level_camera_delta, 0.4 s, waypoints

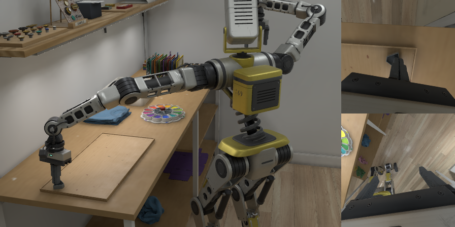R 425 434 2085, 0 100 0, 88 0 47, 110. L -442 774 1339, -6 99 -12, -90 0 44, 1. Base. Camera 1588, -1 36 93, 100 2 0

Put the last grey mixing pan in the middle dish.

L501479500500500500499 B500500500
